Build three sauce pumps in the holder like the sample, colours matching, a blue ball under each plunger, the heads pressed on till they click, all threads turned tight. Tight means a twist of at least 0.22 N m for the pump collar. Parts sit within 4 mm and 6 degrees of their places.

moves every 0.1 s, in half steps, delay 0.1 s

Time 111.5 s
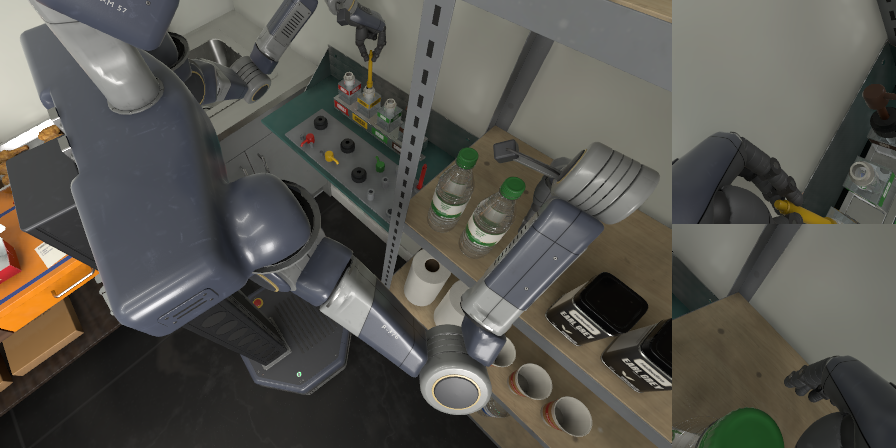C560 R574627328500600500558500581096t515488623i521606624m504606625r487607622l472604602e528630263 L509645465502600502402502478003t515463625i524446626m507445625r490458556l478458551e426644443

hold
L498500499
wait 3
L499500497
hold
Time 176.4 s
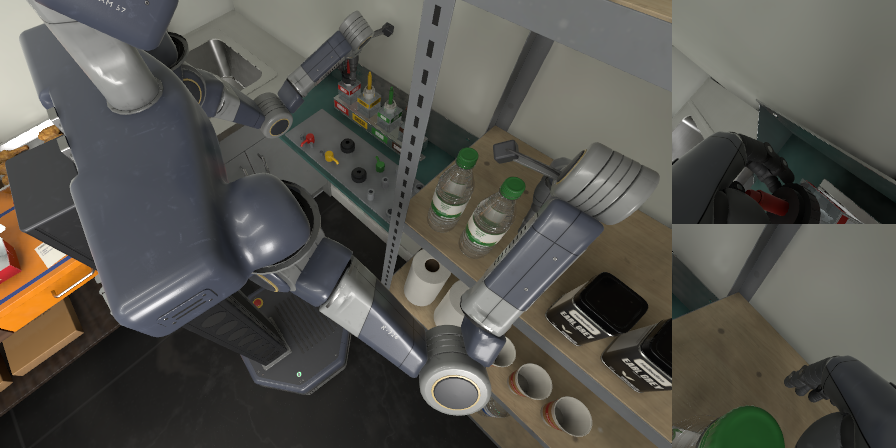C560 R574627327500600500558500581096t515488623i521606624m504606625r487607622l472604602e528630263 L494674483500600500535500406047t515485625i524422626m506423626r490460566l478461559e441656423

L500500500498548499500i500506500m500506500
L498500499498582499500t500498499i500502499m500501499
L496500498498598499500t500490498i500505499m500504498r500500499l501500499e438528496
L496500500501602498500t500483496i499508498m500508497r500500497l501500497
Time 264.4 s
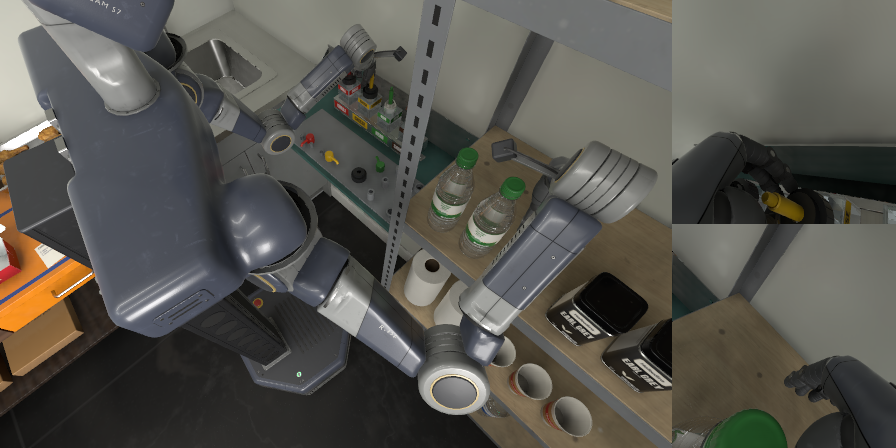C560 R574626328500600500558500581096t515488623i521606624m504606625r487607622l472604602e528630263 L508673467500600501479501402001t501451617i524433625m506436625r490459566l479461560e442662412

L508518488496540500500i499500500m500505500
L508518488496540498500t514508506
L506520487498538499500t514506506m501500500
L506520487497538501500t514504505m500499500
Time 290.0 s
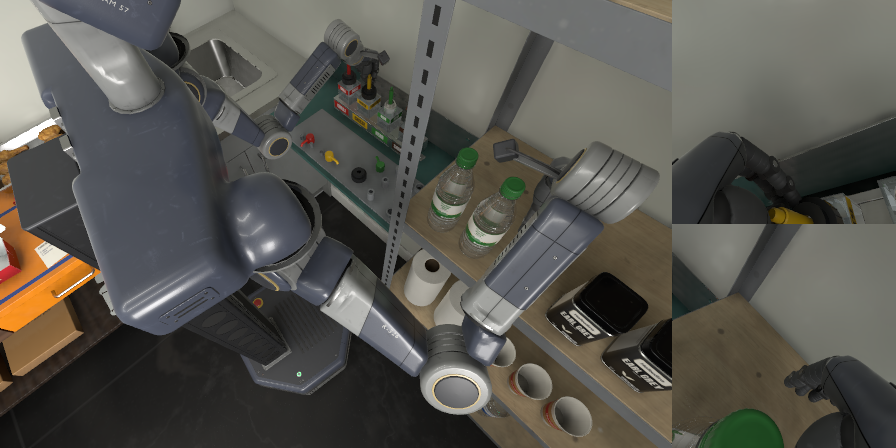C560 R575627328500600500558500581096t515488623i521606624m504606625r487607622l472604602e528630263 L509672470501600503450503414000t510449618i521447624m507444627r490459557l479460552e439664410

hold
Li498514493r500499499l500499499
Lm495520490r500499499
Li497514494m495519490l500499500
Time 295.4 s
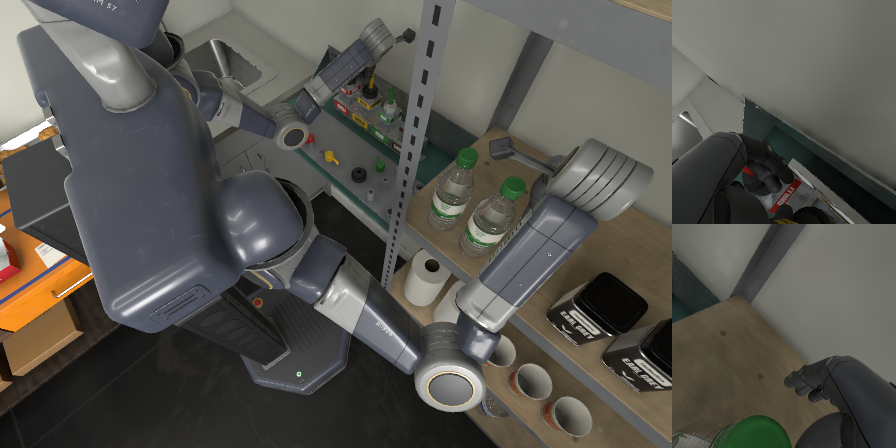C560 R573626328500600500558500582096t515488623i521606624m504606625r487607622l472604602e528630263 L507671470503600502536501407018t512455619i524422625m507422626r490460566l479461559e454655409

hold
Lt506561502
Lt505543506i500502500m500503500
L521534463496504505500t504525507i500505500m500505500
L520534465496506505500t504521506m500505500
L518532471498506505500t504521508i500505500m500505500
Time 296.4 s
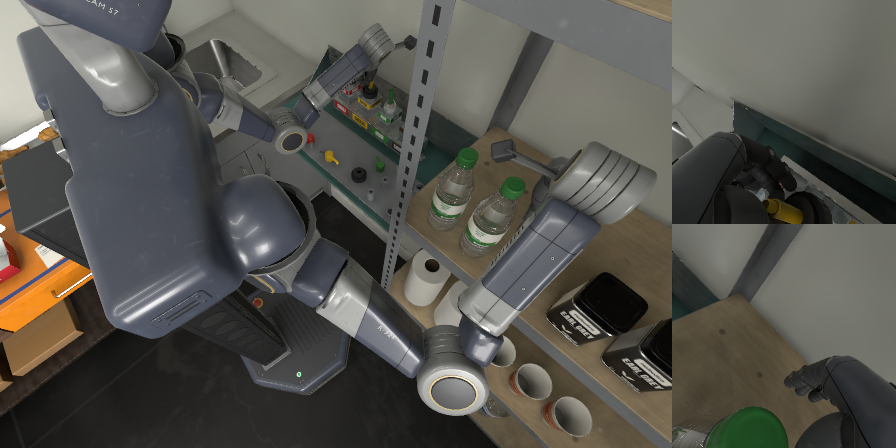C560 R574626327500600500558500581096t515488623i521606624m504606625r487607622l472604602e528630263 L508672467502600501522500402000t510441614i524432625m507433626r490460566l479461559e452658408

L511526485497538503500t505520511i500505500m500506500
L510526487497540503500t505519511i500501500m500506500
L510528487497540503500t506517510m500507499
L508528486497540503500t507516509m500508499
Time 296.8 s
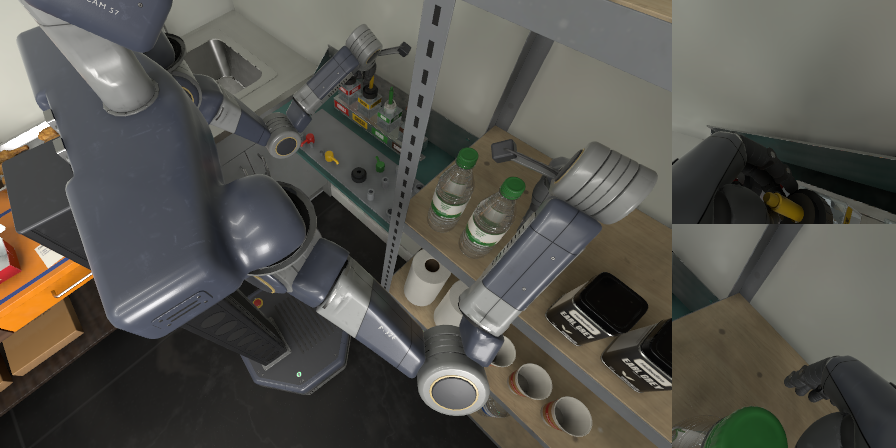C560 R574626327500600500558500581096t515488623i521606624m504606625r487607622l472604602e528630263 L508672467502600501494501400000t508441616i524432626m507436627r490460566l479461559e447661408

L508528486497540503500i500504499m499506497
L508528488497540503500t509505503i499511497m499511494r500500498l500500499
L508528488495540502500m499511495r500500497l500500497
L508530486495532502500t509509505i499507499m500507497
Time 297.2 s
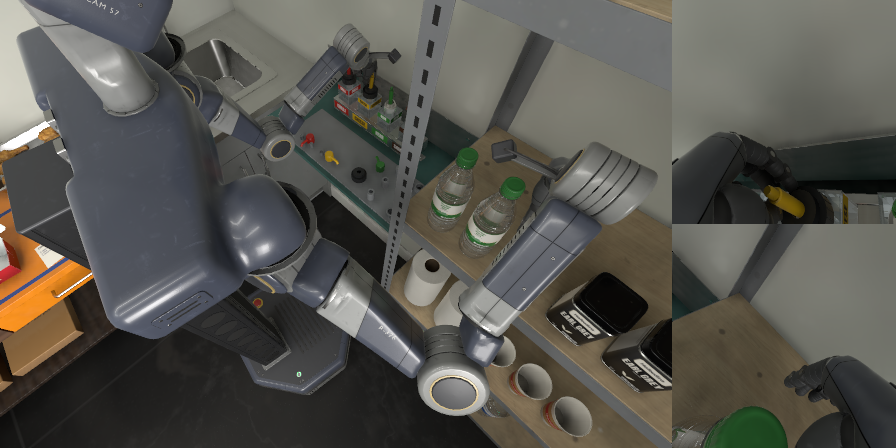C560 R574626327500600500558500581096t515488623i521606624m504606625r487607622l472604602e528630263 L508672467501600502467502406000t507443617i524432626m506438626r490460564l479461558e442663408

L508528486495522502500t509510506i499506499m500505498r500500498l500499498
L508528486495518502500
L508530486495516502500
L508530486495516502500
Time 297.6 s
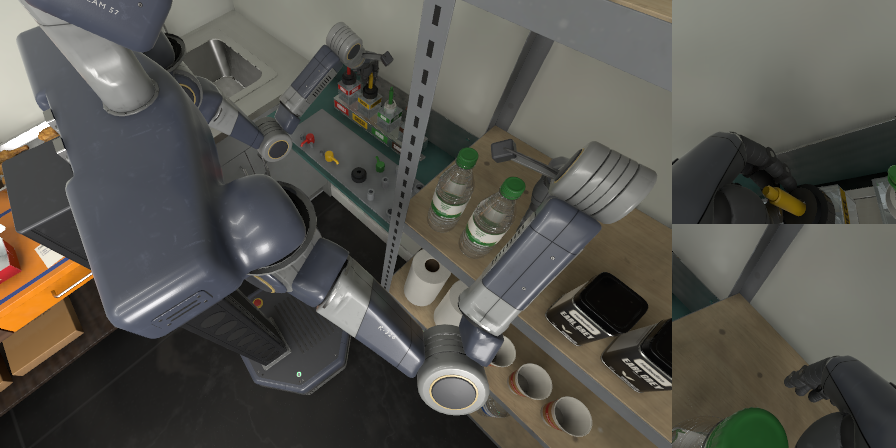C560 R574626328500600500558500582096t515488623i521606624m504606625r487607622l472604602e528630263 L508672467501600502455503410000t506444617i523431626m506438626r490460562l478460556e441664408

L508530486492516503500
L508530486492512503500
hold
L509530484
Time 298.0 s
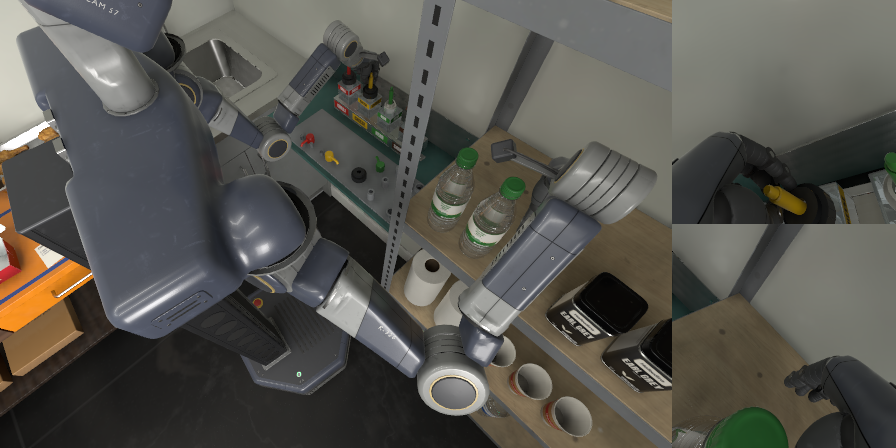C560 R574626328500600500558500581096t515488623i521606624m504606625r487607622l472604602e528630263 L508672467501600502450502413000t506445618i523431626m506438626r490460562l478460556e440664409

hold
L503500499500500500500
hold
L503504497i500507499m500505498
Lt507506503i500503499
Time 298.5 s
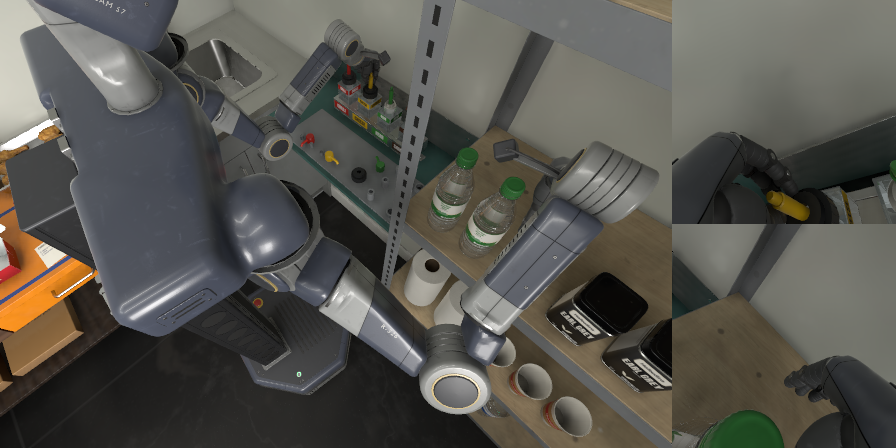C560 R575627328500600500558501581096t515488623i521606624m504606625r487607622l472604602e528630263 L509671468500600503450502413000t509447619i523437625m506439626r490460562l478460556e440664409

Lm500506497
Lt507505503i500502499
Lt507504503i500503500m500507497
L499498497500500500500t506503502i500504499
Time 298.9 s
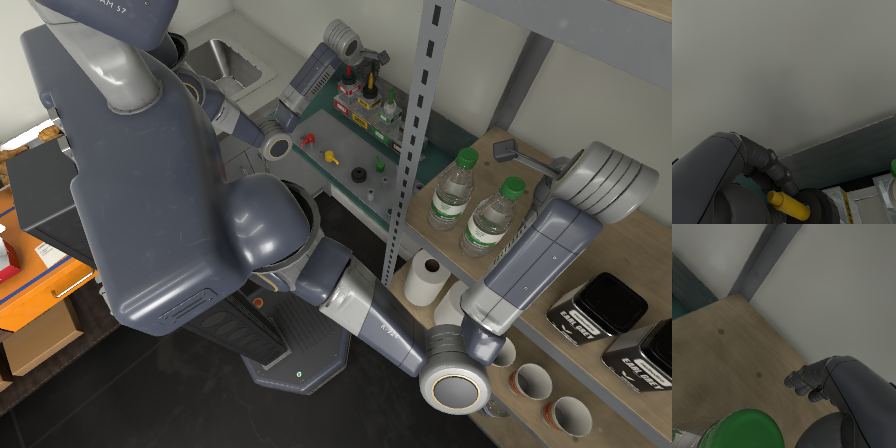C560 R574626328500600500558500581096t515488623i521606624m504606625r487607622l472604602e528630263 L508671468501600502450502413000t509446619i523437625m507439627r490460562l478460556e440664409

Lm499507497r500499499
Lt506501501i499504499l501500499
Lt506500500i499504499m499508496
Lt506499499r500500499
L498498499i500505499l500500499
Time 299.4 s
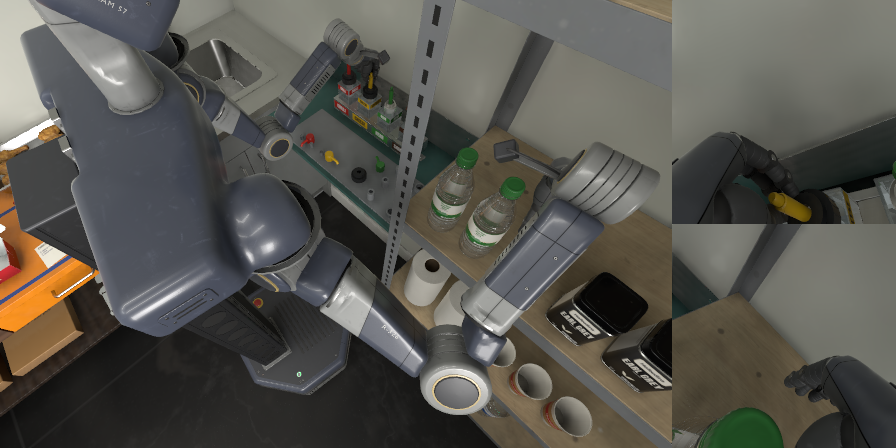C560 R574627328500600500558500581096t515488623i521606624m504606625r487607622l472604602e528630263 L508671468501600503450503413000t511446619i523439625m506440626r490459561l479460555e440664409

Lt506498498i500505498m499508496r500500499
Lt505497498i500505498m499509496r500500499
Lt505495498i499505498r500499499
L497500497t505494497r500499499l500499499
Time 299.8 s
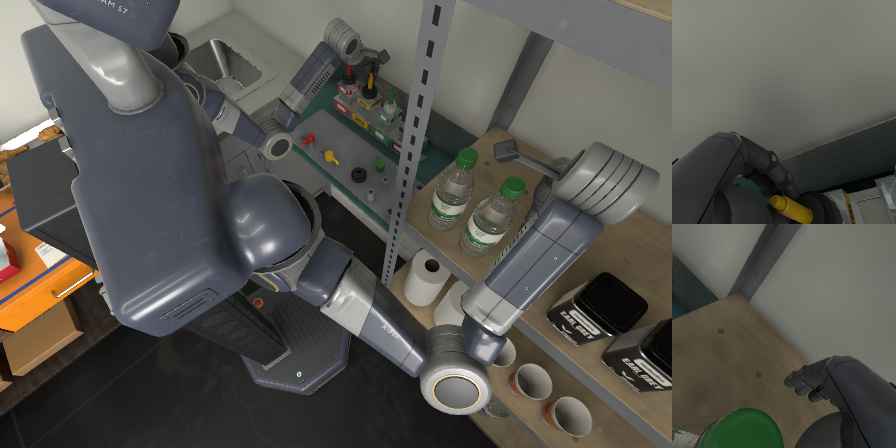C560 R574627328500600500558500581096t515488623i521606624m504606625r487607622l472604602e528630263 L508671469501600503450503413000t513447618i523442624m506441626r490459560l479460555e440664409

L500512489497500501500t504499499i499502499m500505497
L505530480495498502500t503516504i500493501m500494500r500500502l500500502
L506536476493468501500t503534506i501484502m500483501r500502504l500501504
L504534477492424503500t504540507i501482502m500481501r500501503l500501503
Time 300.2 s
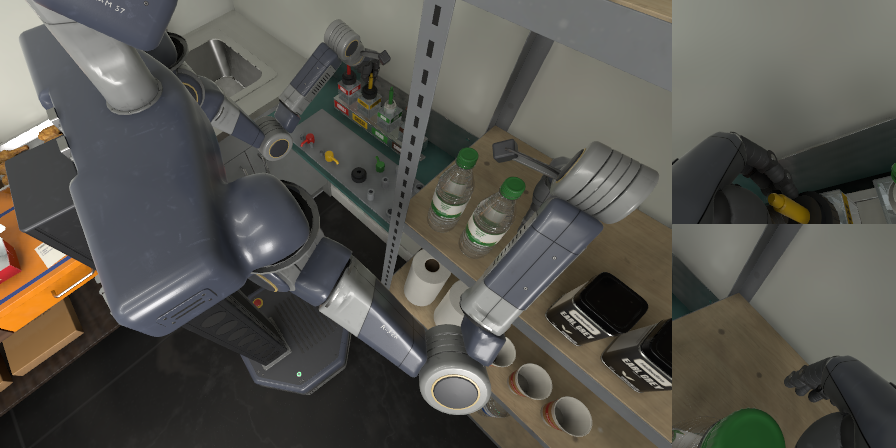C560 R574626328500600500558500582096t515488623i521606624m504606625r487607622l472604602e528630263 L509672468502600502460502409000t511445615i523437624m506435626r490459562l478460556e441664408

L505532480492396503500t505548508i501481501m500486500r500500502
L506530481494388504500t506555510i500493500r500500502l500500502
L506528476498416505500t506561509m500499499
L512528473498462505500t506563507i500502500r500500502
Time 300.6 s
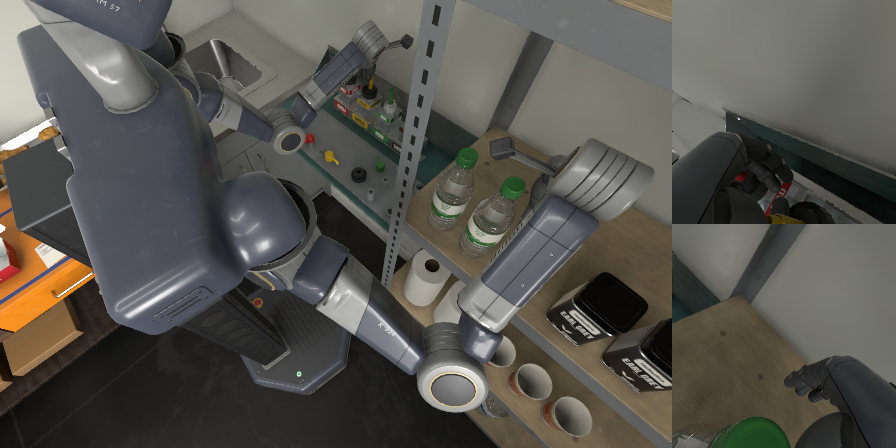C560 R573626329500600500558500582096t515488623i521606624m504606625r487607622l472604602e528630263 L507672469503600501531500405017t513453614i523421625m506421626r490459565l478460559e453656408

Lt507563506r500500501l501501501
Lt509563506m500501500
Lt508563505
Lt508559505m500502499
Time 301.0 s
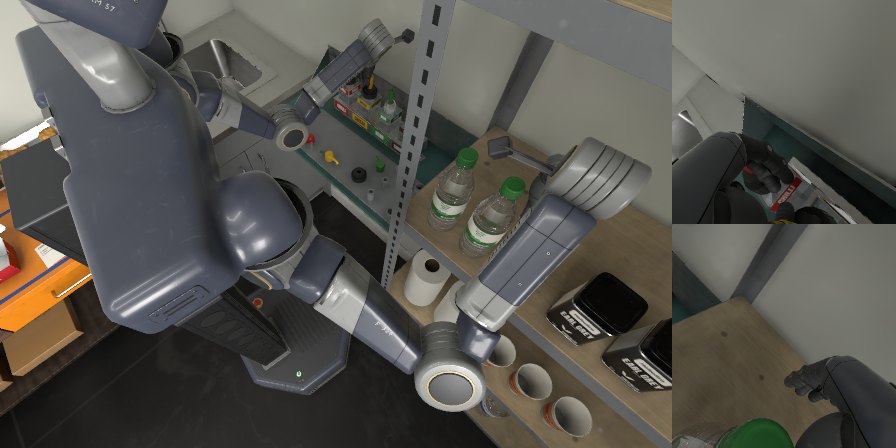C560 R573626329500600500558500582096t515488623i521606624m504606625r487607622l472604602e528630263 L506671470503600501535500406018t515455617i523422625m506422626r490459566l479461560e454655408

L524536467495504506500t501533508i500504500m500506499
L526536468495506506500t500526508
L524534471495506506500t500524508i500504500
Lt501524510i500504500m500504500
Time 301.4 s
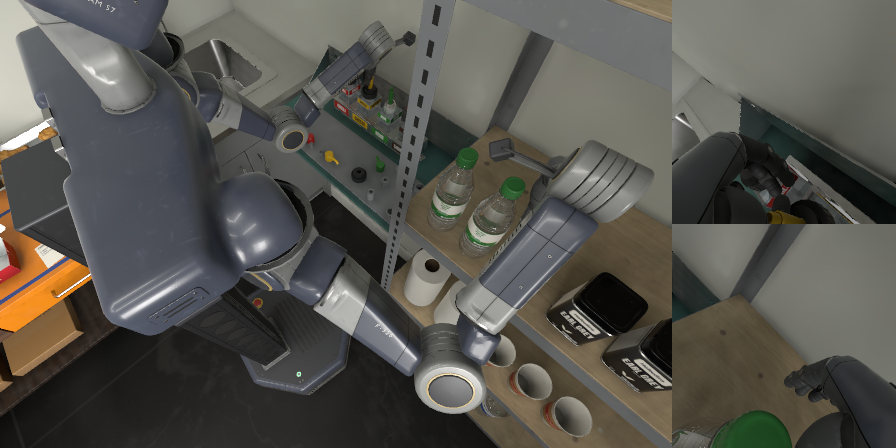C560 R574626327500600500558500581096t515488623i521606624m504606625r487607622l472604602e528630263 L508672468503600501533500405003t513445612i523426625m506427625r490460566l479461560e454656407

L514528480496514505500t502524512i500504500m500504500
L515526482498528505500t503523512i500504500m500504500
L512526483498536505500t503523512i500504500m500504500
L511526485498538505500t503523512i500504500m500504500
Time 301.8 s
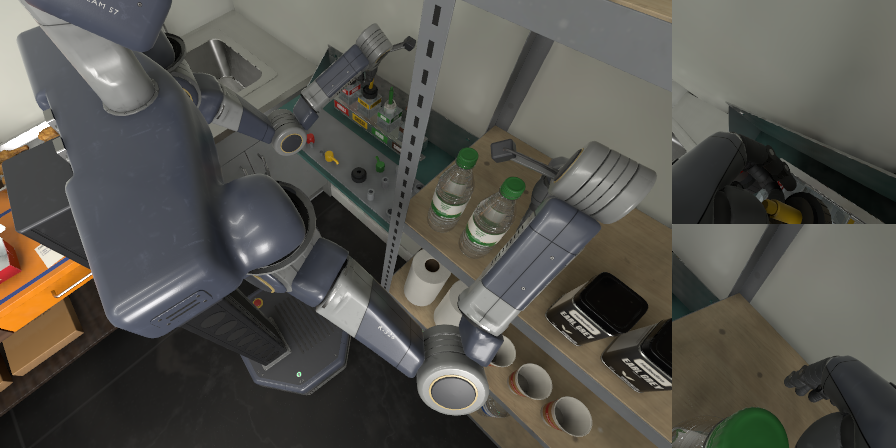C560 R574626328500600500558500581096t515488623i521606624m504606625r487607622l472604602e528630263 L508672467502600501516500401000t511442612i523431625m506432625r490460566l479461560e451658407

L511526485498538505500t504522512i500504500m500504500
L509526484497540503500i500504500m500504500
L507526485497540503500t505520512i500499500m501504500
L507526485497540503500m501505500
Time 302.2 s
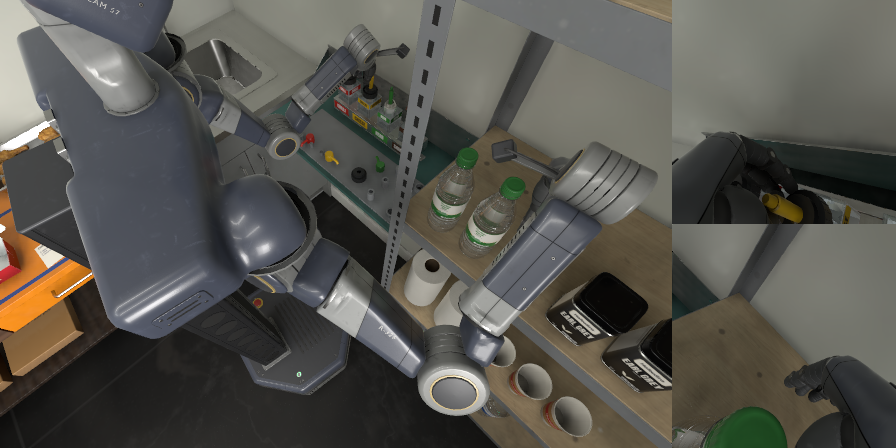C560 R574626328500600500558500581096t515488623i521606624m504606625r487607622l472604602e528630263 L508672467501600501488501401000t509442614i524433626m506435625r490460566l479461560e446661407

L507528485497540503500t506519511m500505500
L507528485497540503500t507517510m500507499
L507528485496540505500t507516509m500508499
L503526484495540502500t507516509m500509498
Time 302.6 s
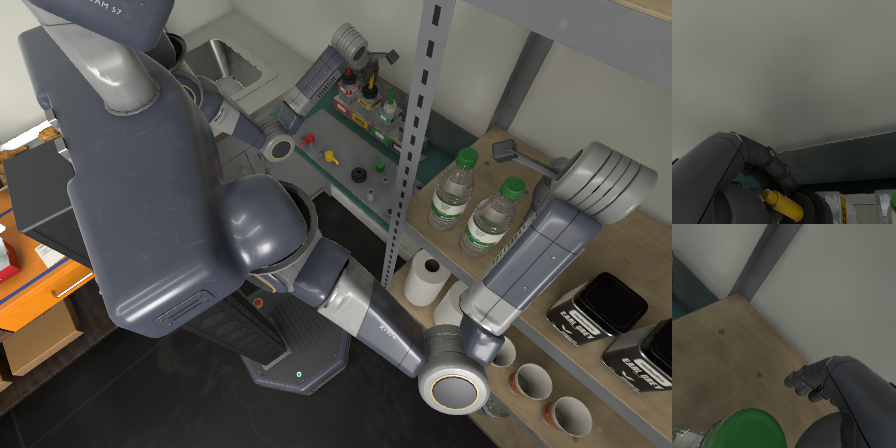C560 R574627328500600500558500581096t515488623i521606624m504606625r487607622l472604602e528630263 L509672467501600501461502408000t507442616i524432625m507436627r490460566l479461560e442663408

L503528484495530502500m500510498
Lm499511497
hold
Lm499512497
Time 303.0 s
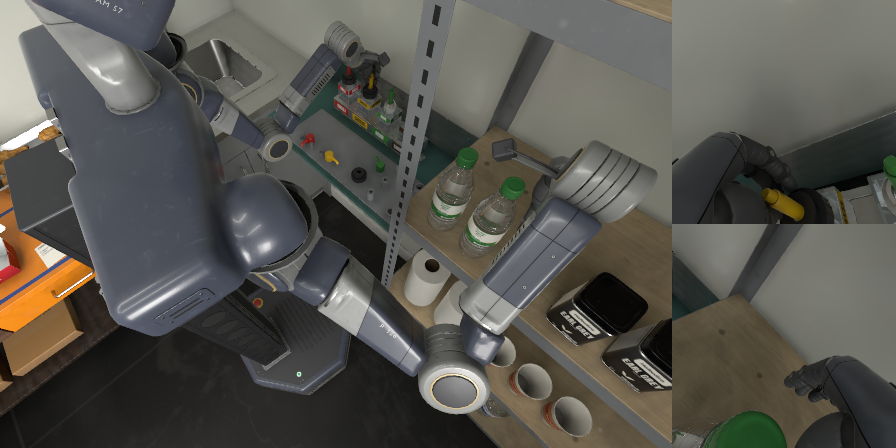C560 R574626328500600500558500581096t515488623i521606624m504606625r487607622l472604602e528630263 L509673468501600501450502414000t507441617i523432625m507437629r490460566l479461560e441664408

L502524481t509506504i499506499m499514494r500500499l500500499
Lt510495498i499512497m499519490r500500497l500500497
Lt511487493i498516495m498524487l501500497
L501498498500500500500r500500497
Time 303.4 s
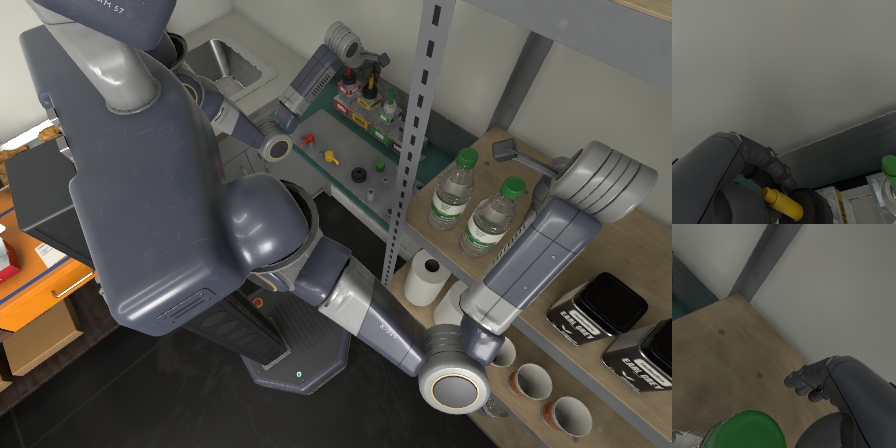C560 R574626328500600500558500581096t515488623i521606624m504606625r487607622l472604602e528630263 L509673468501600501450502414000t507439616i523434625m508437628r490460563l479461557e440664408

Li498515495m497524487r500500497l501499497
Lt508487493
Lr500500497
L497500492i499512496m497524487r499500497l500500498
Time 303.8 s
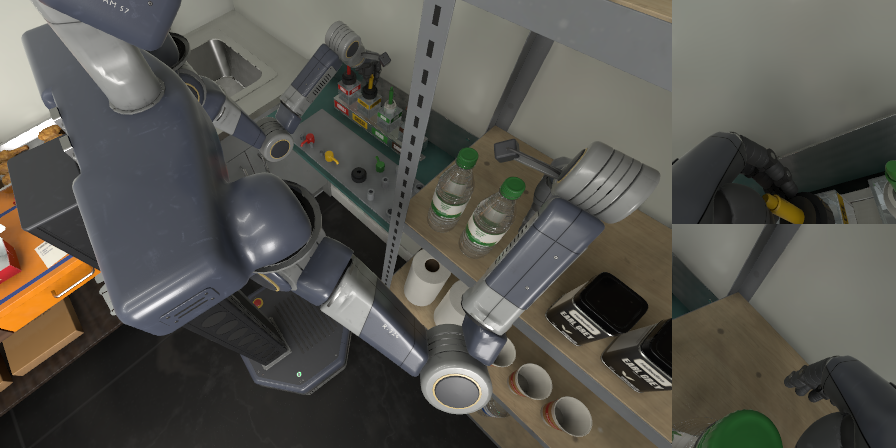C560 R575627328500600500558500581096t515488623i521606624m504606625r487607622l472604602e528630263 L510673468501600502450502414000t509440617i523437624m507438629r491460560l479460555e440664408

Ll500500498
L499498497500500500500r500499497l500500498
Lr500499498l500499498
L497498497t509487492
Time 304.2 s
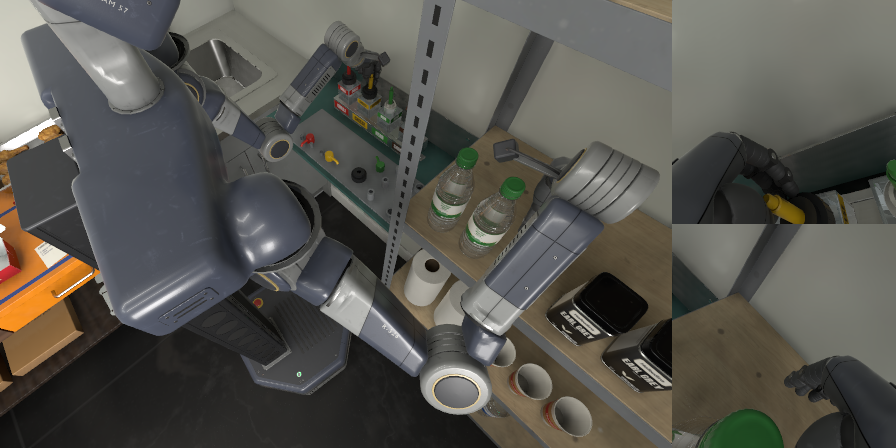C560 R575627328500600500558500581096t515488623i521606624m504606625r487607622l472604602e528630263 L510673468502600502449503414000t509440617i524439624m507438629r490459557l479460552e440664408

Lt509488492m498524488r500499499
Ll500499499
L498504490499498502500t508492494i498508497m498521490l500499500
L499516482497498503500t506511502i499499499m498507494r500501502l500500503
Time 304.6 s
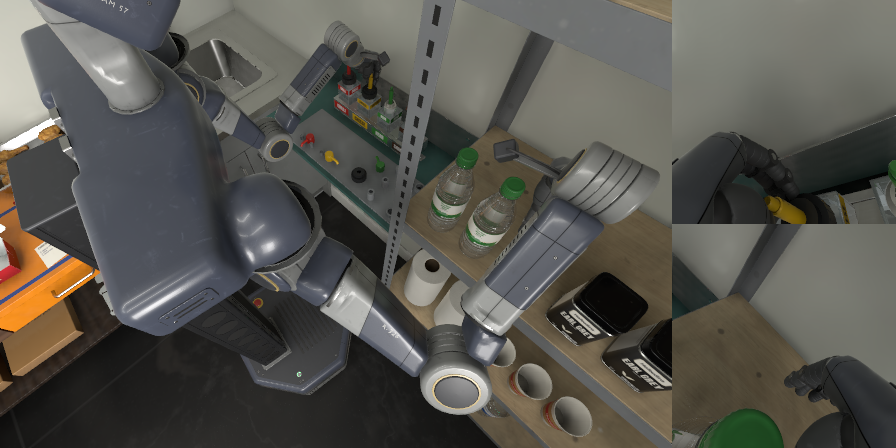C560 R574627328500600500558500581096t515488623i521606624m504606625r487607622l472604602e528630263 L509673468502600502450503413000t511440616i523439624m509438629r490458556l478459551e440664408

L499522478494476504500t505535507i500488501m498491498r500501506l501502507
L498522479494432504500t504545508i501484502m498483499l500502505
L500518480496398505500t503553510i501485502m499484500r500501504
L504518476496388505500t504559510i500493501m499490500r500500502l500500502
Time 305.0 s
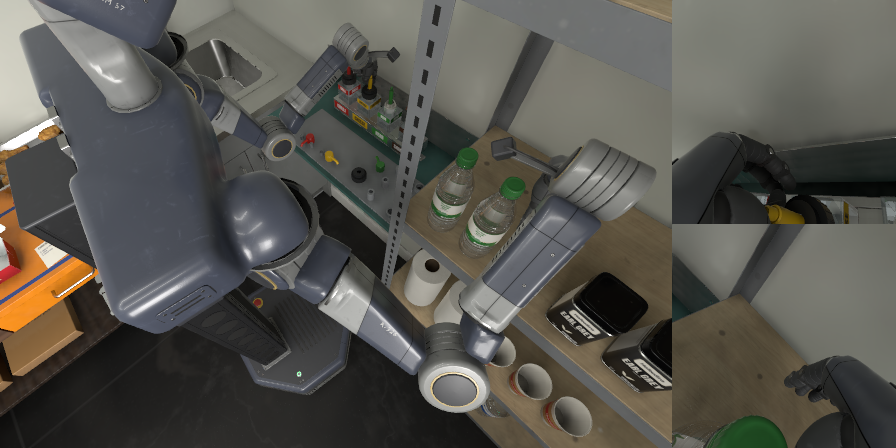C560 R574626329500600499558500582096t515488623i521606624m504606625r487607622l472604602e528630263 L508673469502600499493500400007t514446612i524424626m506424627r490460562l478461557e447661407

L509518471498408504500t505564509i500498500m500497499r500500502
L515522467499452506500t503566508m500500499r500500502
Lt506563506r500500502l500500501
Lt508562505m500501499r500500502
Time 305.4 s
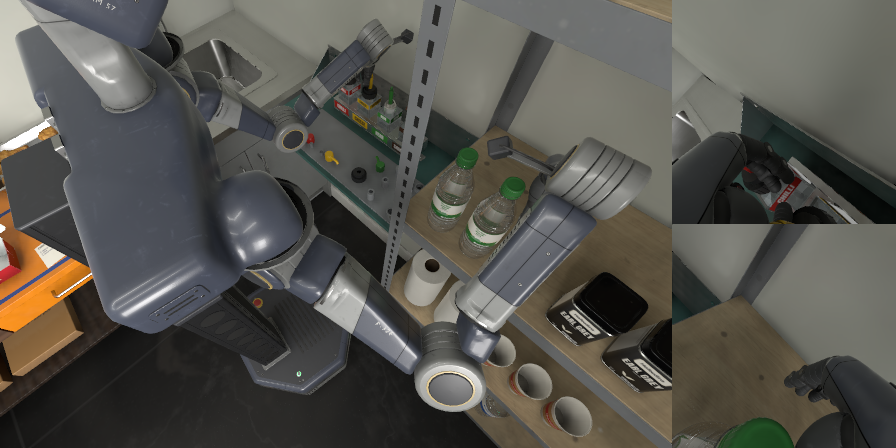C560 R573626328500600500558500582096t515488623i521606624m504606625r487607622l472604602e528630263 L506671469503600501535500406019t513455616i524422626m506421626r491460564l478460558e454655408

Lt510563504
Lt511562504l501500501
L526534468t511559505i500502500m500501500
Lt503533508i500506500m500505500
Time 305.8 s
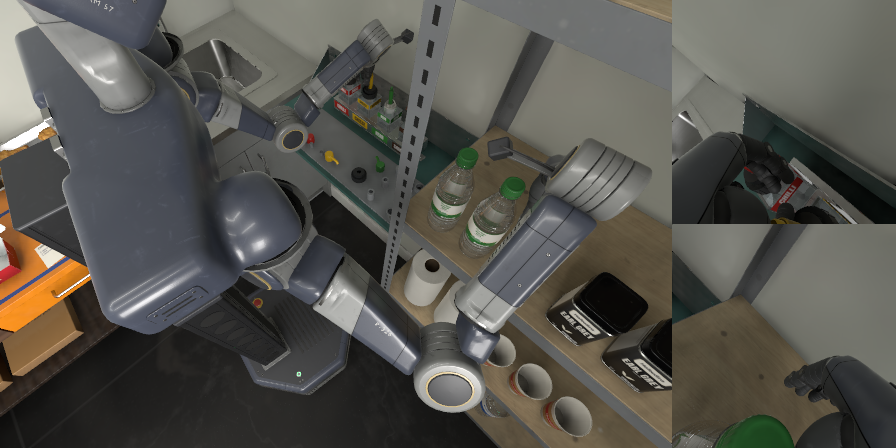C560 R573626328500600500558500582096t515488623i521606624m504606625r487607622l472604602e528630263 L506671469503600502535501406018t514455618i524422626m506422625r491460566l479461559e454655407

L527536468495504506500t502525507
L527534470495506506500t501521507i500506500m500505500
L521530477495506506500t502521509i500506500m500505500
L518528480498516505500t502528511i500506500m500505500
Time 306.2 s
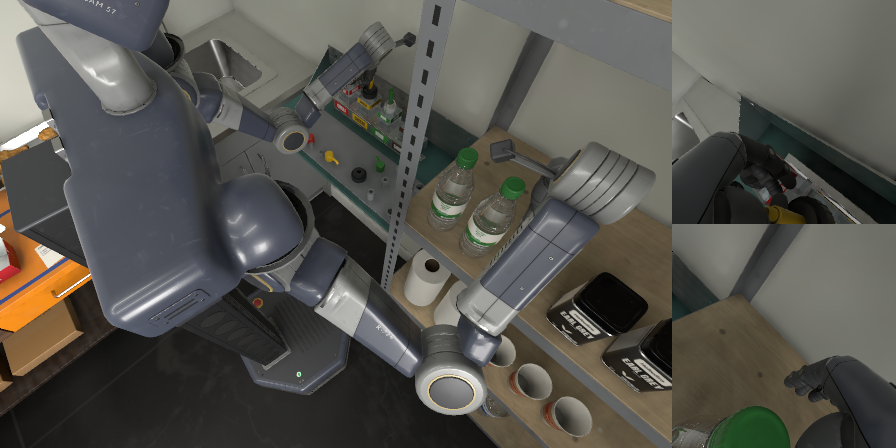C560 R574626327500600500558500581096t515488623i521606624m504606625r487607622l472604602e528630263 L507672467503600500532499405000t512445613i524430626m506428625r491460566l479461560e454656407

L517526481498528505500i500507500m500505500
L515526482498536505500i500507500m500505500
L514526484498538505500i500507500m500505500
L513526482498538505500t505530511i500502499m500505500
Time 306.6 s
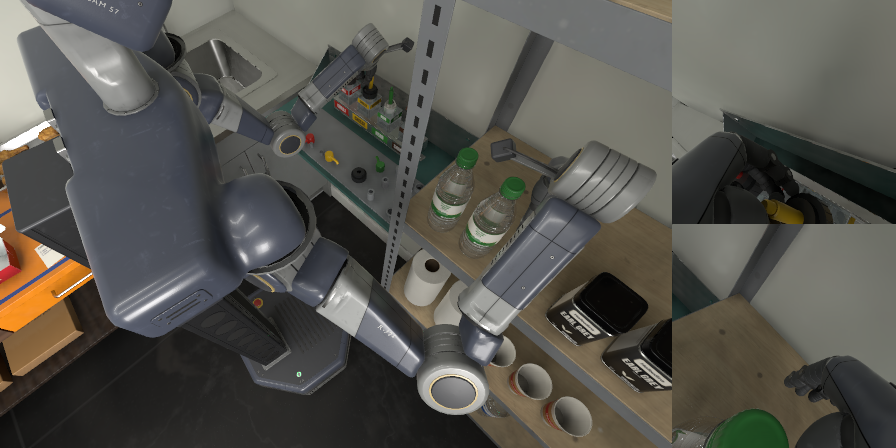C560 R574626328500600500558500581096t515488623i521606624m504606625r487607622l472604602e528630263 L508672468502600501509501400000t509445614i524437626m506435625r491460566l479461560e450659407

L511526481498540504500m500505500
L511528481497540503500m500505500
L509526480497540503500m500505500
L509526480497540503500i499500500m500506500
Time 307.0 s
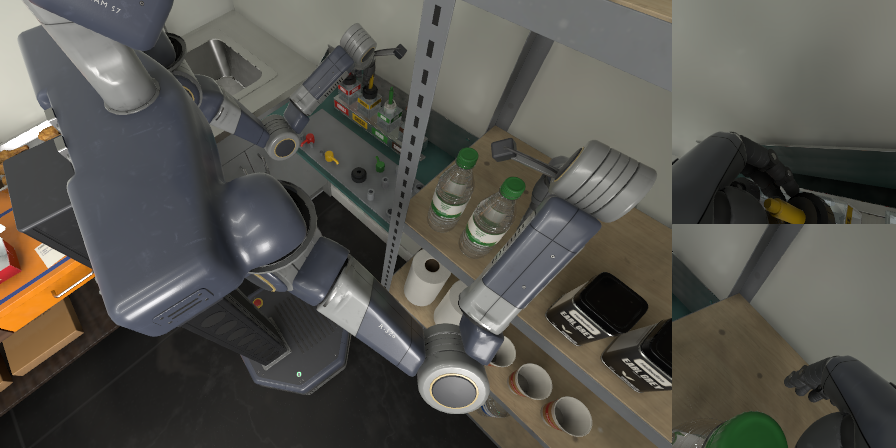C560 R574626328500600500558500581096t515488623i521606624m504606625r487607622l472604602e528630263 L508672468501600501482501402000t508447614i524436625m506440626r491460566l479461560e445662407

L509526480497540503500m500506499
L507526479497540503500m500507499
L506528476497540503500m500507499
L506526476497530503500t508519509m500502499
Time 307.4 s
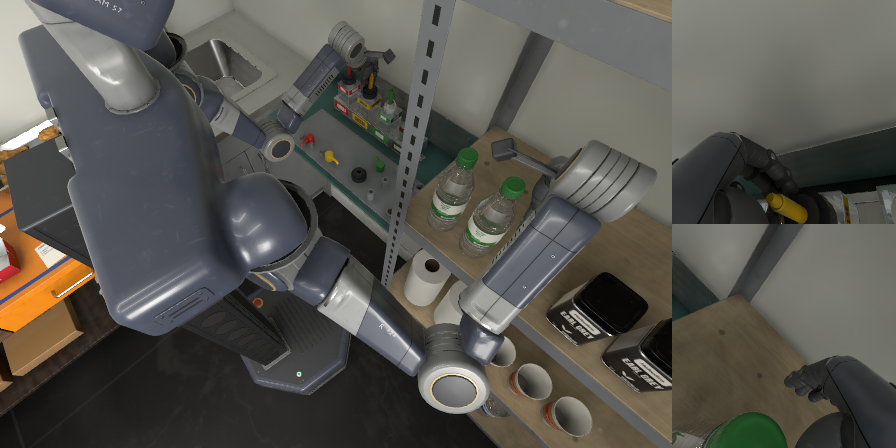C560 R574626328500600500558500581096t515488623i521606624m504606625r487607622l472604602e528630263 L509672468501600501455502411000t507450615i523436626m506444627r491460566l479461560e442664408

L505528478497516503500t509507506i500507498m500508495r500500499l500500499
Lt510496501i499514496m499513492r500500497l500500497
L505528478t510489497i498518494m499517490
L503500499500500500500r500500497
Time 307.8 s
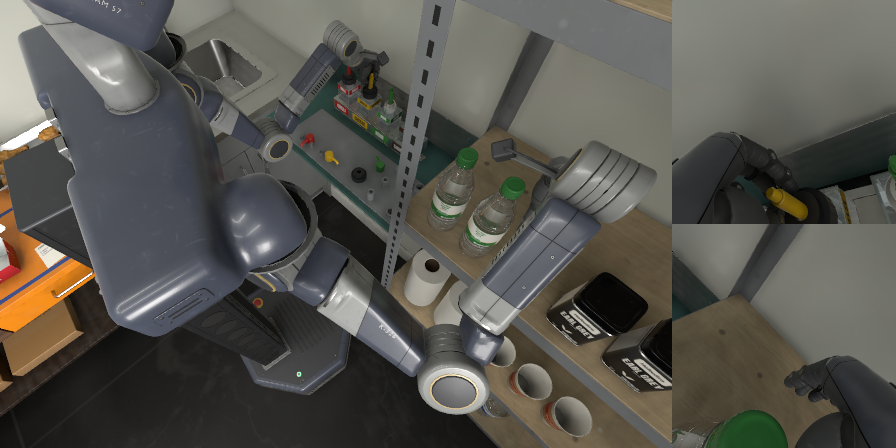C560 R574626328500600500558500581096t515488623i521606624m504606625r487607622l472604602e528630263 L509672468501600502450502414000t507448616i524435626m505444626r491460563l479460557e441664408

Lt510490496i498519493m500518490r499500497l501500498
L501500494l501499498
Lt504493497i498512496m501509496r500500497l501499498
Lm499510495r500499497l500500498
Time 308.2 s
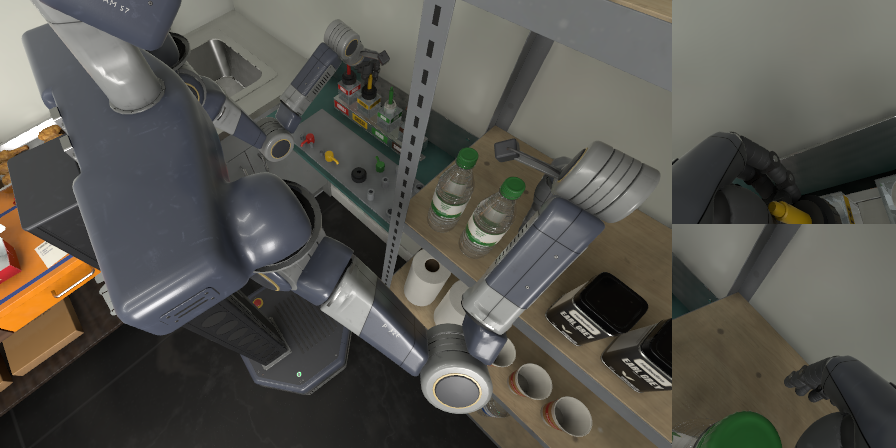C560 R574627328500600500558500581096t515488623i521606624m504606625r487607622l472604602e528630263 L508672469501600502450503414000t518445616i524443624m507452622r490460561l479460555e441664408

Ll500500498
Lt500491495i497513494r500499497l500500498
L503502488i497513495l500499498
L499498497500500500500t501492494i498512495
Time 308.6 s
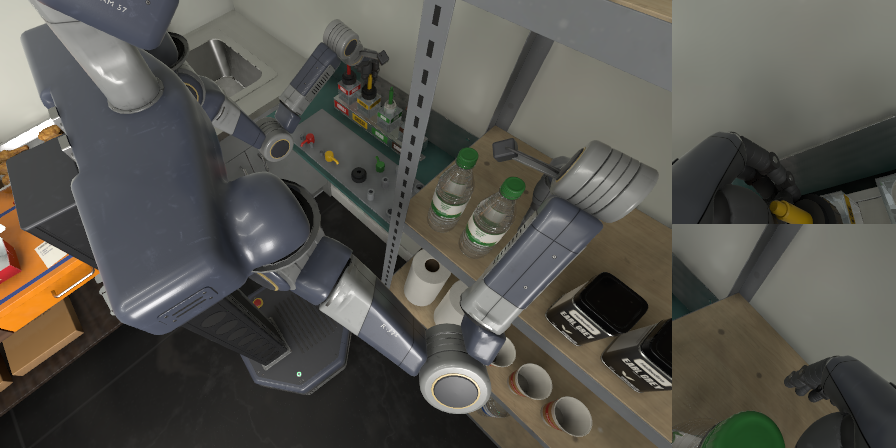C560 R574627328500600500558500581096t515488623i521606624m504606625r487607622l472604602e528630263 L509672469501600502450503414000t517445616i524443624m506453623r490459557l479460552e441664408

Lm498509495r499499499l500499499
Lt501491494i498513496m498511495l500499499
Lm496510496r500499499
Lt500490493i497512496r500499499
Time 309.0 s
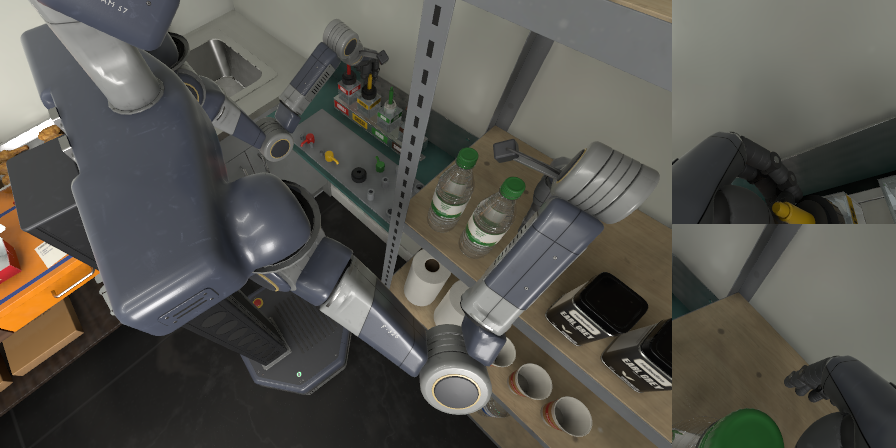C560 R574627328500600500558500581096t515488623i521606624m504606625r487607622l472604602e528630263 L508672470501600503450503414000t519447616i526444625m507455623r490458556l478458551e441664408

hold
L500500491i496510496
L499498497500500500500
Lt501490492
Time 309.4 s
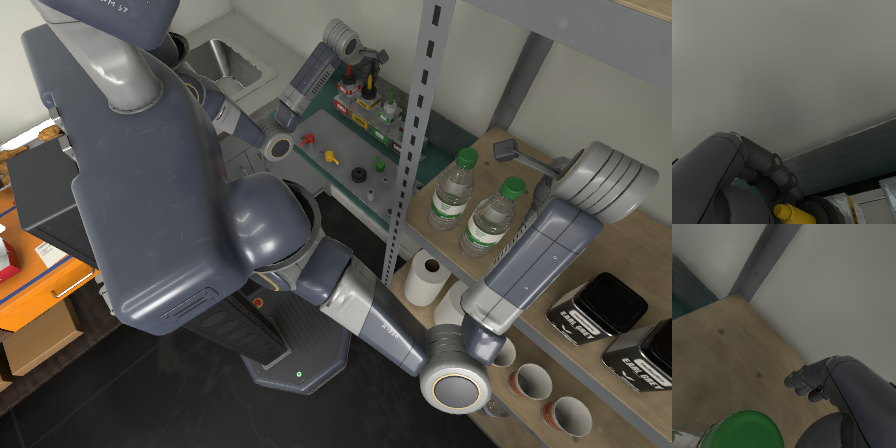C560 R574627328500600500558500581096t515488623i521606624m504606625r487607622l472604602e528630263 L509671470501600503449503414000t519448616i525444625m507455623r490457556l478458551e441664408

L497498497i497510496
Lm496508496
L498502495t502490492i498509497
L503516479495498502500t500500498i500501500m495498501r500501502l500501501
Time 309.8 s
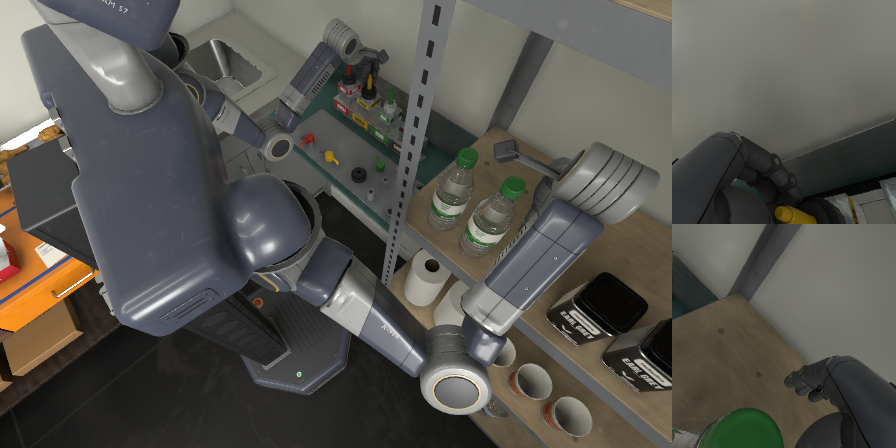C560 R575627328500600500558500581096t515488623i521606624m504606625r487607622l472604602e528630263 L509671470502600503449504414000t519449615i525445625m507456623r490457556l478458551e441664408

L507530466492488503500t499522504i501487503m496479506r500502506l501501502
L508532464490450502500t498536505i500475503m497468506r500503507l501502507
L503526473492410503500t499543509i499477501m499472503r500501507l500502505
L506524476496390505500t500551512i499485499m501481499l500501503
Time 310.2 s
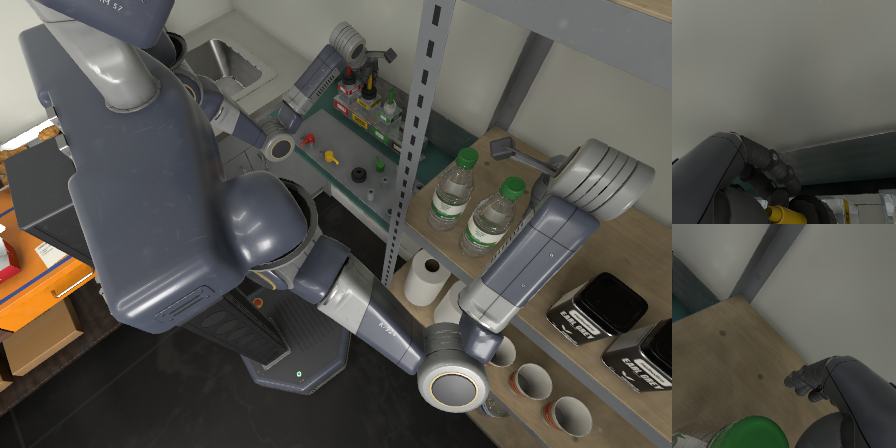C560 R573626329500600500558500582096t515488623i521606624m504606625r487607622l472604602e528630263 L508673469502600499484500401009t515450609i526424628m503428629r490460563l479460556e446662407

L510524474498394505500t501553512i499496499m501492498r500499503l500500502
L511526472500434504500t504555512m502497499r500500502
L517528472499476506500t506558511i499502500m501500499
Lt506563508m501501499l500500501
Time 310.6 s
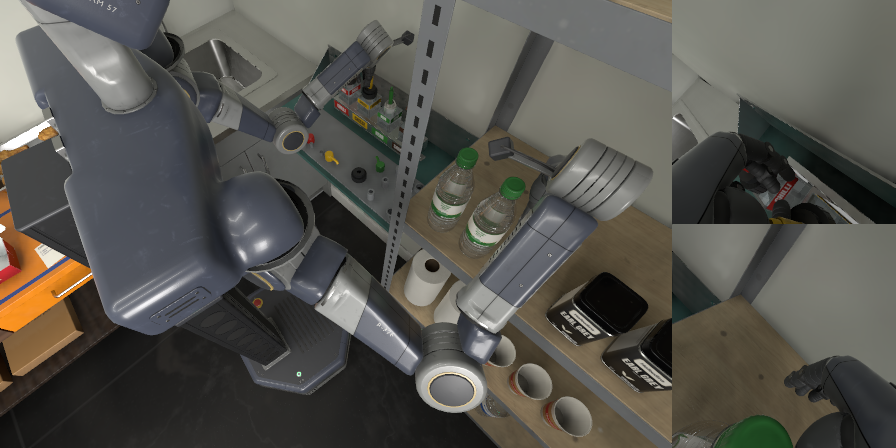C560 R573626328500600500558500582096t515488623i521606624m504606625r487607622l472604602e528630263 L506672469504600502535500406019t514454613i525420627m505421627r490460566l478460558e454656407

Lt508564507i499502499
Lt510564505
Lt511564505l501500501
Lt510563505m501500499
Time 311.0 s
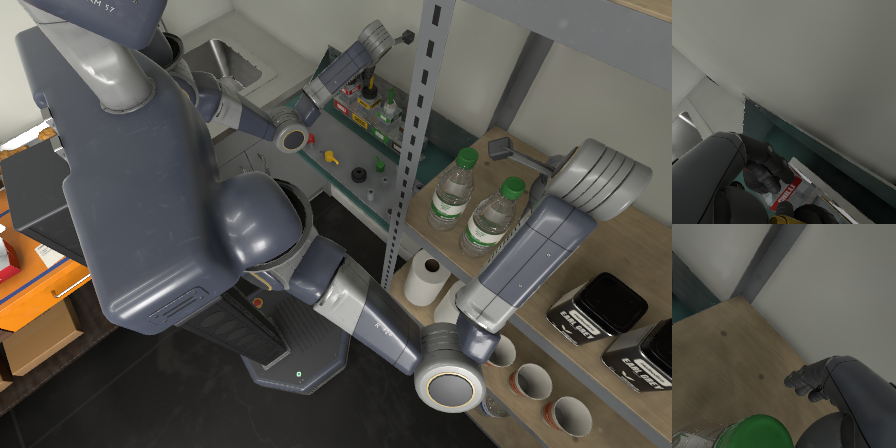C560 R573626328500600500558500582096t515488623i521606624m504606625r487607622l472604602e528630263 L506671469503600502535501406018t515455616i524422626m505422626r490460566l478461559e455655407

Lt509562505
Lt504540508i500506500m501506499
L526536468493504506500t502526507m500505500
L525536469493506506500t501523507i500506500m500505500
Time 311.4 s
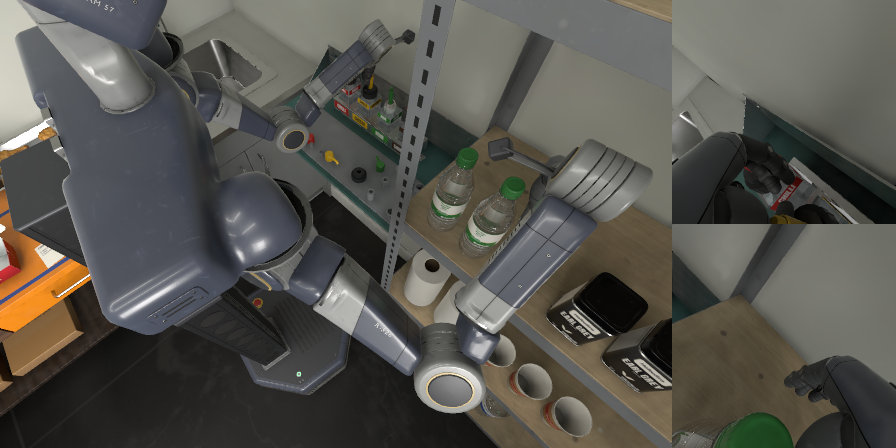C560 R573626328500600500558500581096t515488623i521606624m504606625r487607622l472604602e528630263 L507671468503600501535500406009t514450615i524426626m506426625r490460566l479461560e455655407

L521532477496506505500t501522509i500506500m500505500
L515528481497510503500t503524512i500506500m500505500
L512526483497522503500t504524513i500506500m500505500
L512526483496532505500t503523513i500507500m500505500
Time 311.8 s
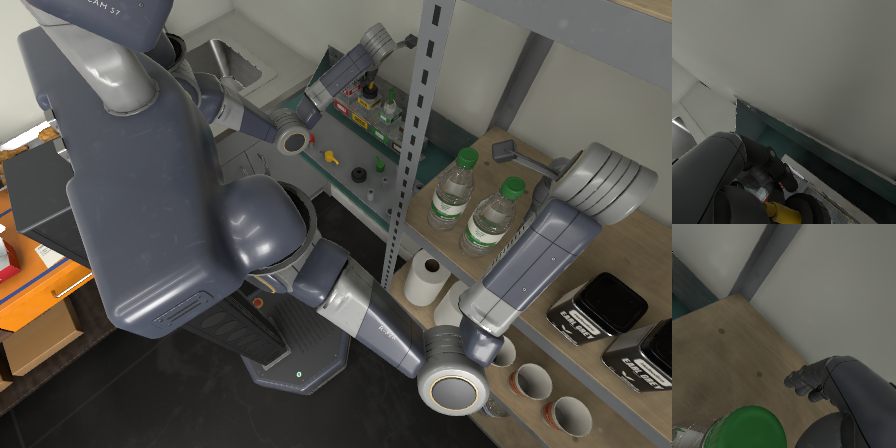C560 R574626327500600500558500581096t515488623i521606624m504606625r487607622l472604602e528630263 L508672467502600501526500403000t512442612i524433626m506431625r490460566l479461560e453657406

L511526485498538505500t503522512i500506500m500505500
L510526487497540503500t504521512i500502499m500505500
L508528486497540503500t505520511m500506500
L508528486497540503500t505518511m500506500
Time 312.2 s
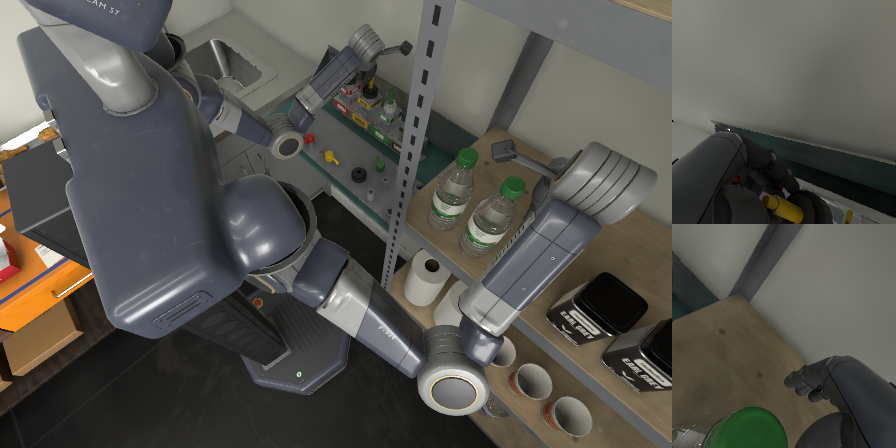C560 R574626327500600500558500581096t515488623i521606624m504606625r487607622l472604602e528630263 L508672467501600501499501400000t509441615i525434626m506435626r490460566l479461560e448660406

L509526484497540503500t506517510m500507499
L509526484497540503500t507516509i499501500m500509498
L509526484495540502500m500510498
L508526486495538502500t508515508
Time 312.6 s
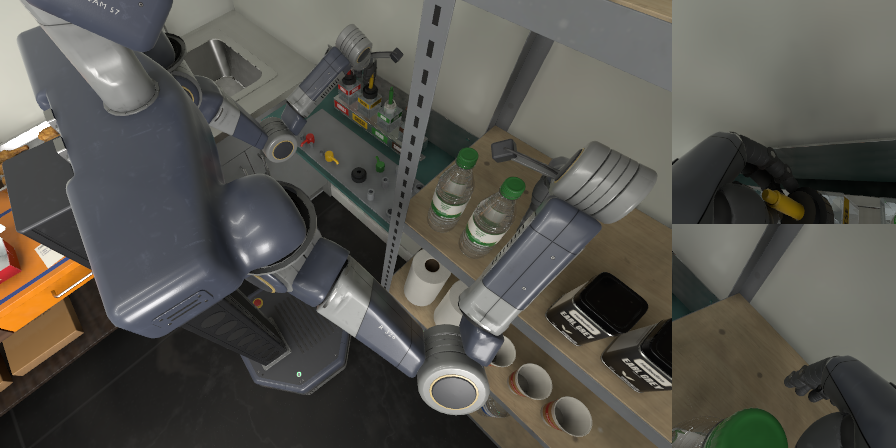C560 R574626328500600500558500581096t515488623i521606624m504606625r487607622l472604602e528630263 L508672467501600501471502404000t507442616i524432626m506437628r490460566l479461560e444663406

L508526486495530502500m500511497
L507528484495520502500t509515507i500503499m500507497
L506528483495516502500t510503503i499510498m499513494r500500498l500500499
L506528483495516502500t511492496i498516495m499518490r500500497l500500497
